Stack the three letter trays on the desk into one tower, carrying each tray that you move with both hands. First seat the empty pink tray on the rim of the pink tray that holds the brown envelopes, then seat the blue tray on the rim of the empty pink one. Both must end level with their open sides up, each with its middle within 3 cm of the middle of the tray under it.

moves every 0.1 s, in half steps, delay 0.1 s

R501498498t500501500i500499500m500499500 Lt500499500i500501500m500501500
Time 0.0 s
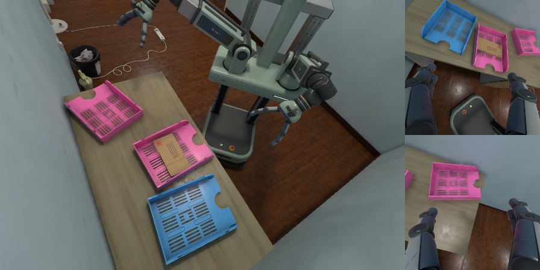C558 R434638466445575463427478565126t500425646i512574647m488574647e491603486 L587646351438574476439473575126t500575645i512426647m488426647e633610387

R499500497499502497500t500512500i500488500m500488500 L491500503498502499500t500488500i500512500m500512500
R496504494498508493500 L474502509497506501500i500512500m500512500
R488510492495514488500t500510499i500490499m500490499 L448506517494512500500t500490500i500511500m500511500
R481516488495522484500t500507499i500490499m500490499 L424510526491516501500t500493500i500511500m500511500
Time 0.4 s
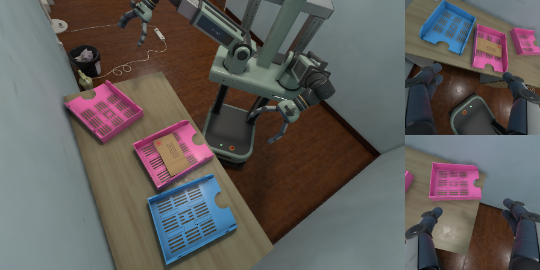C558 R434638465445575463428480567109t500436646i512562647m488562647e490603486 L585646351437574476440474576110t500564646i512437647m488437647e632610387

R476520484492528479500t500506500i500489500m500489500 L400516537487522500500t500494500i500511500m500511500
R473524481491534474500t500506500i500488500m500488500 L383518544485524500500t500494500i500511500m500511500
R471526478491538474500t500506500i500488500m500488500 L373520550485528501500t500494500i500511500m500511500
R469528478494540473500t500507500i500488500m500488500 L370520553485528501500t500493500i500511500m500511500
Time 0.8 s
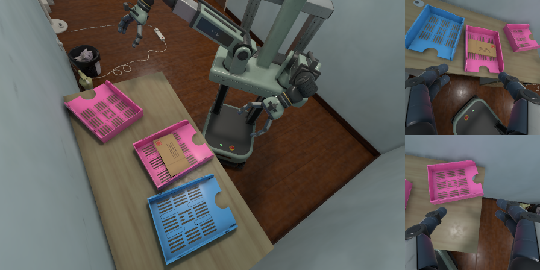C558 R430642463450580468438492578088t500444646i512549647m488549647e485603482 L569648357435573478450480584089t500556646i512450647m488450647e622612390

R467528477493540475500t500508500i500488500m500488500 L369522555482528503500t500492500i500511500m500511500
R467528477495542475500t500509500i500488500m500488500 L368522557482528503500t500491500i500512500m500512500
R467528479495542477500t500509500i500488500m500488500 L368522557482530503500t500491500i500505500m500505500
R467526477497542478500t500509500i500488500m500488500 L368522557484530503500t500491500i500505500m500505500
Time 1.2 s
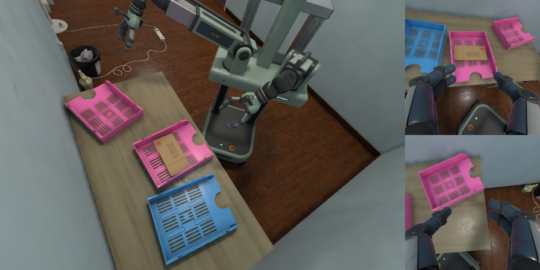C558 R424648460456587477459503591061t500455646i512533647m488533647e475603474 L545652367431570483465489593064t500545646i512464647m488464647e603616395

R469526478498544480500t500509500i500495500m500495500 L368524557484530503500t500491500
R469526478497544482500t500512500i500495500m500495500 L370524559484528503500t500500499i500502499m500502499
R469528478499544483500t500512500 L370524559482528505500t500493499i500508499m500508499
R467526477499544485500t500501500i500498500m500498500 L372524560482528505500t500495500i500501500m500501500
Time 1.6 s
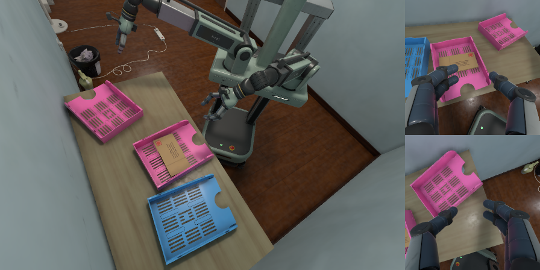C558 R420652457461591485480507598044t500466646i512526647m488526647e469604469 L526656375428568487479496598056t500540646i512467647m488467647e591619398

R467528477500544485500t500507498i500493498m500493498 L372524560482528505500t500491499i500505499m500505499
R467528477502546488500t500505500i500499500m500499500 L372524560484528505500t500498500i500497500m500497500
R469526478504546489500t500508498i500496499m500496499 L371524562484528505500
R469526478503546490500t500502501i500503501m500503501 L371524562484528505500
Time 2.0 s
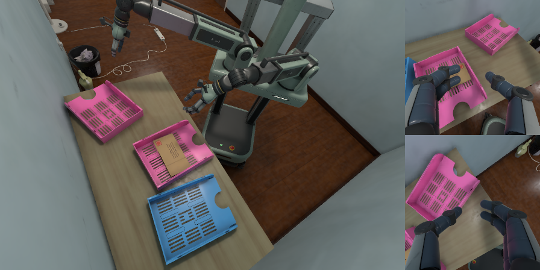C558 R415657454465594494505508600032t500473645i512523646m488523646e461606462 L505660384425566492494506600046t500533645i512469646m488469646e574623402

R469528478504546493500 L372524560484528505500
R469528478504546495500 L370522559484528505500
R469528478505546497500 L370522559483528507500
R469528478505546497500 L370522559481528507500
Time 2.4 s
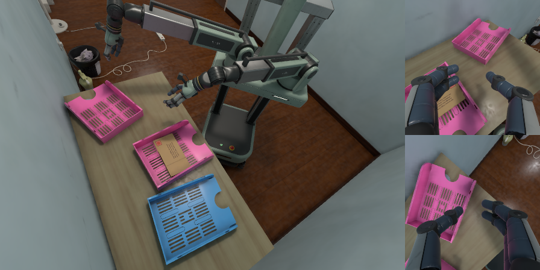C558 R410662451469595504530505595033t500474646i512525647m488525647e453609454 L484664394423564498509515598049t500534645i512467646m488467646e556627406

R469526478506544500500 L377522557483526507500
R473524479506540500500 L384522553483524507500
R477520480506536502500 L399518545486522506500
R480516483504530501500 L414514540488520505500
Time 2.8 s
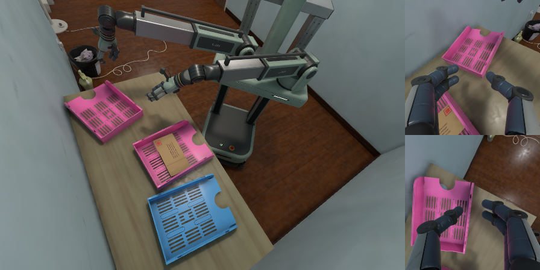C558 R405666447473595514552502585034t500474646i512525647m488525647e446613446 L464668403421561503523525594049t500534645i512467646m488467646e538631410

R485512489503524503500 L434510529492514506500
R490510491503516503500 L451506522494510504500
R494506494501510503500 L470502514497506503500
L486500506497504501500
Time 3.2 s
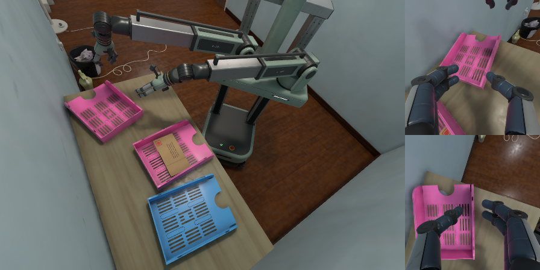C558 R402669446474594520562501578034t500474646i512525647m488525647e442615441 L453670408420559506529530591049t500534645i512467646m488467646e526634412

L495498503
hold
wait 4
R504496499 L503496499
R505494497 L503496497
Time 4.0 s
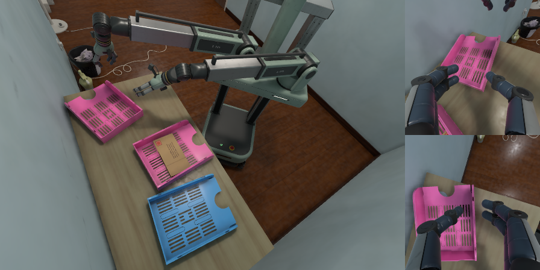C558 R402669446473594520564502577034t500474646i512525647m488525647e442616440 L451670408420559507530531590049t500534645i512467646m488467646e524634412

hold
hold
L503496499
hold
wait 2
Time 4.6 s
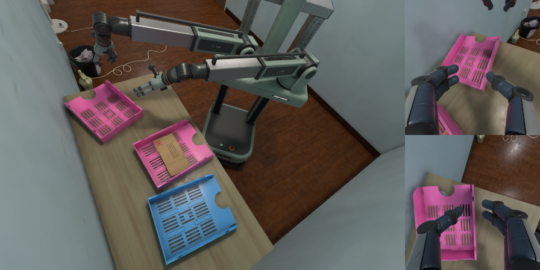C558 R402669445473594520564502577034t500474646i512525647m488525647e442615440 L452669408420559507530531590049t500534645i512467646m488467646e524634412

R502502501 L502502501
R502512501e498516499 L502514501e499518502
R502530501e498534499 L502530501e499534502
R500548500e496550499 L501548498e500552500
R501560498e497562497 L501560498e500562500
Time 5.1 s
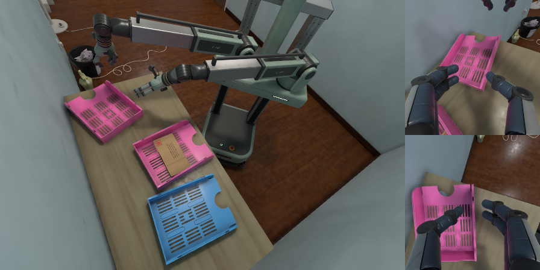C558 R402671445473594520564502577034t500474646i512525647m488525647e442618440 L452672408420559507530531590049t500534645i512467646m488467646e524636412

R501558498e499560497 L501560498e500562500
R503558499e499560497 L503560499e502564501
R503554499e498558499 L503556499e500558500
R503550499e498552499 L503550499e500554500
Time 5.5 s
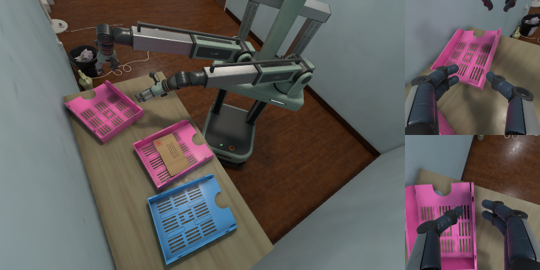C558 R402682445473594520564501577034t500474646i512525647m488525647e442629440 L451682408420559507530531590049t500534645i512467646m488467646e524648412

R502542501e499546497 L503542499e499546502
R502542501e498546499 L502544501e499548502
R502542501e498546499 L502544501e500548500
R503544499e496548499 L502544501e499550502
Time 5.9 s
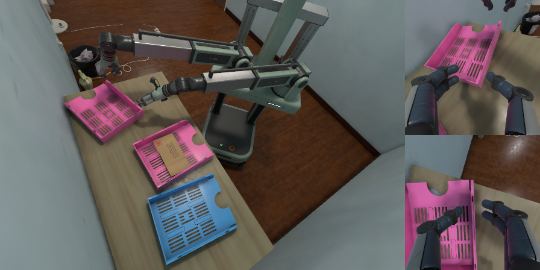C558 R402690445473594520564501577034t500474646i512525647m488525647e442637440 L452690408420559507530531590049t500534645i512467646m488467646e524656412

R501542498e496546499 L503542499e500546500
R501532498e497538497 L503532499e500538500
hold
hold
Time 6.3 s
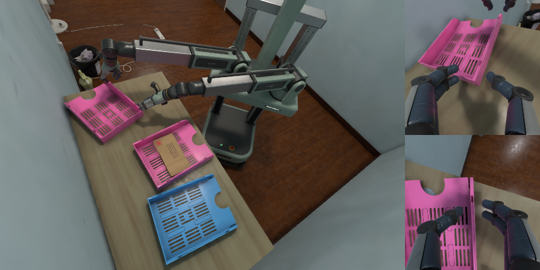C558 R402696445473594520564501577034t500474646i512525647m488525647e442643440 L452697408420559507530531590049t500534645i512467646m488467646e524662412

hold
R502500501
L500500500
hold
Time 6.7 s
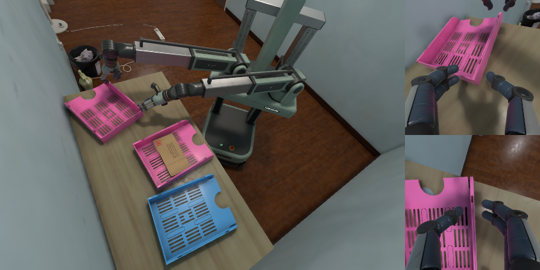C558 R402697445473594520564501577034t500474646i512525647m488525647e442643440 L452697408420559507530531590049t500534645i512467646m488467646e524662412

hold
R499508502t500503500i500498500m500498500 L494510504t500499500i500501500m500501500
R497520503t500508498i500495499m500495499 L486522512t500495499i500503500m500503500
R492534506t500505500i500495500m500495500 L477534520497498501500t500498500i500501500m500501500
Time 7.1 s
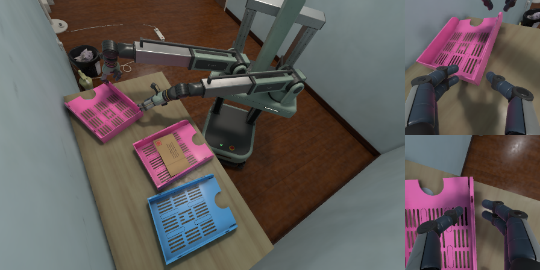C558 R402697446473594520564502577033t500475646i512525647m488525647e442644440 L451698408420559507530531590049t500533645i512467646m488467646e524662412

R489542507503502499500t500507498i500494499m500494499 L471542524t500501500
R487546508t500514495i500488497m500488497 L468546528496498501500
R487548508t500499500i500500501m500500501 L469548526
R489546509500500500500t500494502i500503501m500503501 L471546524498498499500
